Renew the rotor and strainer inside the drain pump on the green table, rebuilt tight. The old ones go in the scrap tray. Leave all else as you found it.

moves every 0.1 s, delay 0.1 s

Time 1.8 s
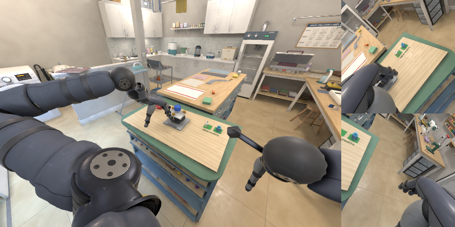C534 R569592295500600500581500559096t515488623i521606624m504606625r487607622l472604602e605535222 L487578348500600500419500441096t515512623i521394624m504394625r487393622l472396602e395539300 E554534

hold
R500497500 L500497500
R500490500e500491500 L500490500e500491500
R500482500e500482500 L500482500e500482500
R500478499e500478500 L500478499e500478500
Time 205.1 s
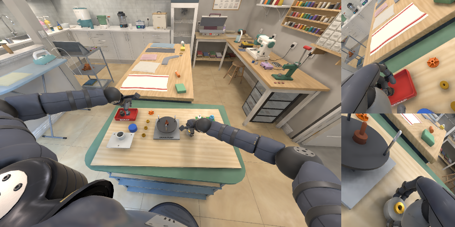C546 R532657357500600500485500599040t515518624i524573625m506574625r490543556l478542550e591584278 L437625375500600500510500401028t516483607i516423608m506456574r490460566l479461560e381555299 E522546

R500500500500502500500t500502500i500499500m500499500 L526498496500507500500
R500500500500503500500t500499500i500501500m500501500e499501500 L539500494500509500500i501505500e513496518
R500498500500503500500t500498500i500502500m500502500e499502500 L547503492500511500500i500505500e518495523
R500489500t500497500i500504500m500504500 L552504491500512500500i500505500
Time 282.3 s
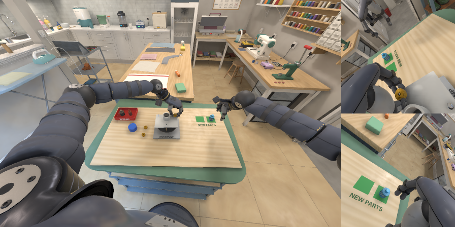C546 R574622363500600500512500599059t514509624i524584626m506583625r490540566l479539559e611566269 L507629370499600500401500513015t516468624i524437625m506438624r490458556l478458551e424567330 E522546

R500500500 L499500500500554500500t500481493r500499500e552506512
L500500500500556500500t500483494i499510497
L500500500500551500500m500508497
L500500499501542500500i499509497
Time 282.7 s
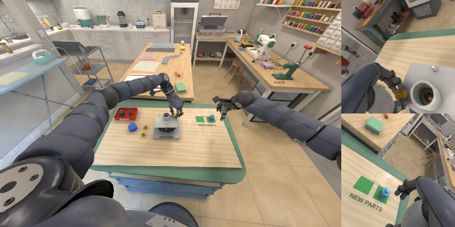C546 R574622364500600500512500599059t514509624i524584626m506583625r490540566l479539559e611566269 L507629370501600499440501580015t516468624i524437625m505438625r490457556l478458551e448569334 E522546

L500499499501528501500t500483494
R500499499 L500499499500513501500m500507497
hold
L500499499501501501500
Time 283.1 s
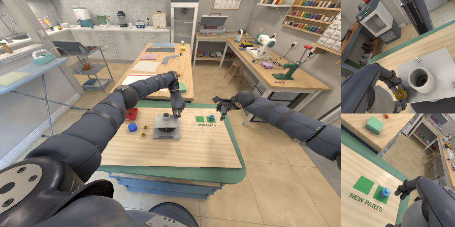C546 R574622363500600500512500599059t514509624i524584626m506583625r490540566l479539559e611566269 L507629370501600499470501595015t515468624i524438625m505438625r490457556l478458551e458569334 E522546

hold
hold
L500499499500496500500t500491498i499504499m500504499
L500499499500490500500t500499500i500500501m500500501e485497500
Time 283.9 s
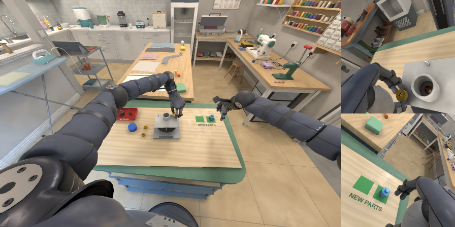C546 R574622364500600500512500599059t514509624i524584626m506583625r490540566l479539559e611566269 L507629370499600500430499572021t514472625i524436625m505436625r490457556l478458551e437568334 E522546

R499500499 L499494499500448499500t501502500m500498500r500501501l500500501
L500493500500450499500t500502500i500498500m500498500r500502503l500501504e457484489
L501495500500456499500m501498501r500503505l500501503e469479491
L501498500500463499500t500501500r500501506l501502505
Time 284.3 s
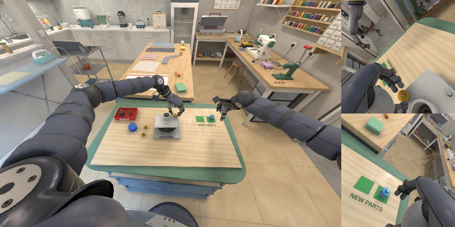C546 R574622363500600500512500599059t514509624i524584626m506583625r490540566l479539559e611566269 L507627370499600500401499512026t515474624i524433625m505433625r490458557l478459552e422564330 E522546

L500500501500467500500l501500503
L500500501500468500500r500500502l500500503
L500500500500469500500r500500502l500500502e498484500
L500500499500470500500r500500502
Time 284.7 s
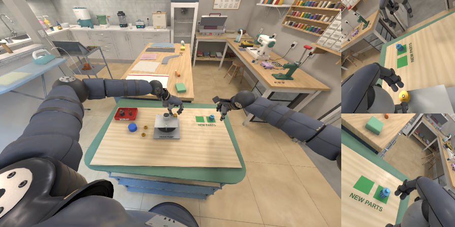C546 R574622363500600500512500599059t514509624i524584626m506583625r490540566l479539559e611566269 L507626370500600500411499455028t515475624i524432625m506432625r490459563l478460557e416555328 E522546

L500500500500469500500r500500502
R501500500 L500503500500465500500r500500502l501500501
L500504500500461500500e515505506
Re500501500 L500504500500456500500e522506508
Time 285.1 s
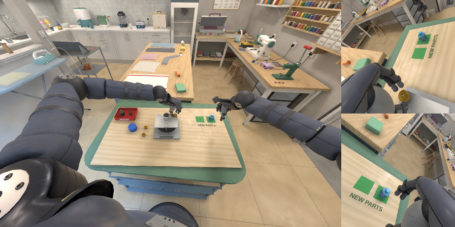C546 R574622364500600500512500599059t514509624i524584626m506583625r490540566l479539559e611566269 L507627370499600499437499422028t515475624i524432625m506432625r490459565l478460558e418555329 E522546

L500502500501451500500l500501501e530509510
L501502500500449500500
L501504500500448500500e544509510
L500505500500453501500e542509507
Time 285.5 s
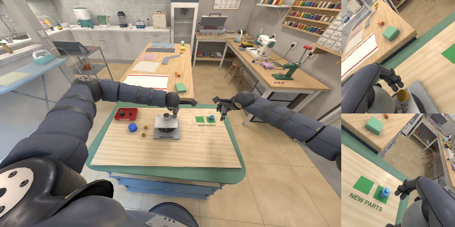C546 R574622364500600500512500599059t514509624i524584626m506583625r490540566l479539559e611567269 L507629370501600500512500401028t515475624i524432625m506432625r490459566l478461560e435560334 E522546

L500503500500461501500e534508504
L500502499499475501500
L500501499499489501500
hold
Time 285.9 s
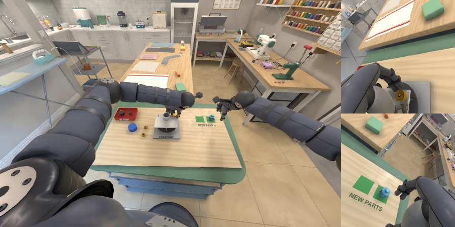C546 R574622364500600500512500599059t514509624i524584626m506583625r490540566l479539559e611566269 L507629370500600500557500418028t515475624i524432625m506432625r490459566l478461560e445562335 E522546

L499500499500500500500
hold
Li500499501m500501500
L501500500500501500500t500496501i500503501m500505500
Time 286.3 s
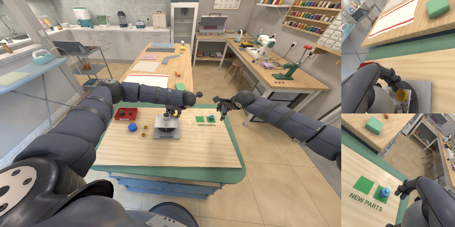C546 R574622364500600500512500599059t514509624i524584626m506583625r490540566l479539559e611566269 L507630370500600500558500419028t515475624i524432625m506432625r490459566l478461560e445562335 E522546

L501500500500502500500t500496500i500504500
L500500499500503500500t500495500i500506500m500505500
L500500499500503500500t500498499i500502499m500501499
L500500500500503500500t501491498i499504499m500504498r500500499l501500499
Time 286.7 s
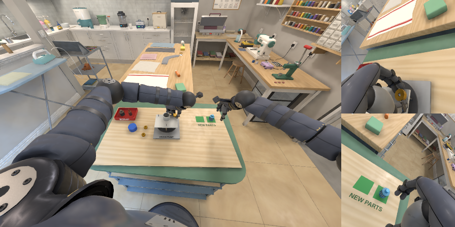C546 R574622364500600500512500599059t514509624i524584626m506583625r490540566l479539559e611566269 L507630369500600500556500417020t515471624i524436626m506436626r490459566l478461560e444562335 E522546

L500500500500503500500t501484496i498507498m499507497r500500497l501500497
L500499500500510500500t501483495i499508498m499508497
L499499500500522500500t501483495i499508498m500509497r500500497l501500497
L499500500500536499500t501483494i499509497r500500497l501499497e467491496
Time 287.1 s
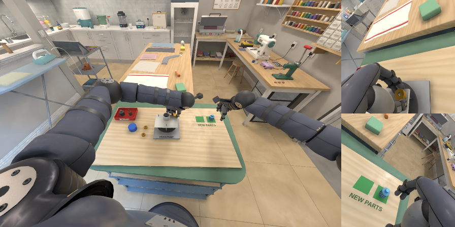C546 R574622364500600500512500599059t514509624i524584626m506583625r490540566l479539559e611566269 L507630369499600500544500410016t515468624i524437625m506437625r490460563l479461557e439561335 E522546

L499500500500547499500t501482493i499509497m500510496
L499499500500553500500t501479492i498510497r500500497l500500498
L500499500500555500500t501477491i498511496m499511495r500499497l500500498e461489489
L500499500500550499500l500500498
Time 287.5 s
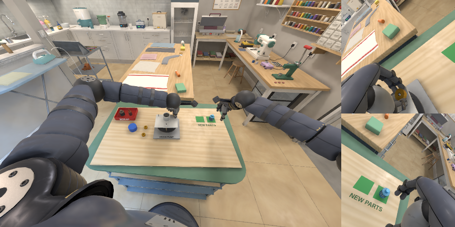C546 R574622364500600500512500599059t514509624i524584626m506583625r490540566l479539559e611566269 L507630369499600500474499403015t516468624i524438625m506438625r490460560l479460554e423557331 E522546

L500499500500541499500r500499497l500499498e482487494
L500500500500536500500
L500499500500533500500
R500501499 L500499500500530499500t500478492r500499499l500499499
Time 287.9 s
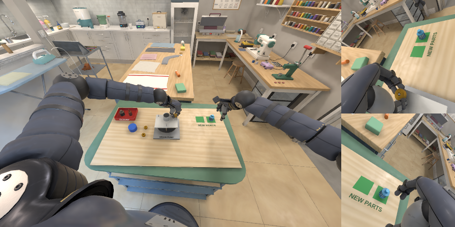C546 R574622364500600500512500599059t514509624i524584626m506583625r490540566l479539559e611567269 L507630369499600500423499436015t516468624i524438625m505438625r490459557l479460552e418553329 E522546

L500499501500528499500
L500499501500527500500
L500499501500529501500e502526500
L500499500500534500500t498479493i498510497m500509497r499499499e507537501
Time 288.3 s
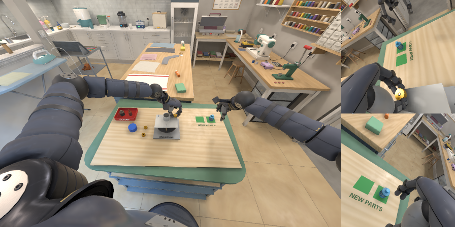C546 R574622364500600500512500599059t514509624i524584626m506583625r490540566l479539559e611567269 L507630370499600500404499473015t517468624i524438625m505439624r490458556l478459551e418558329 E522546

L500499500500538499500t497480493m500508497e513536501
L499500500500542499500t497481493i499509497
L500500500500549500500t497484494i499509497m501507497
L500500500500554501500t497486495i499508497
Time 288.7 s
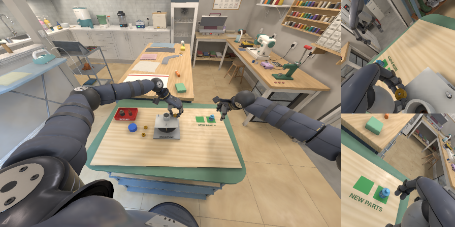C546 R574622364500600500512500599059t514509624i524584626m506583625r490540566l479539559e611566269 L507630370500600500405500532015t516467624i524437625m505438625r490457556l478459551e429570332 E522546

L500500500500556501500
L500500500500551501500t498484495i499508498e563495507
R499500500 L500499499500542501500t499481493i498510497m499510495
L500499499500528501500t500479492i498511497m499511495
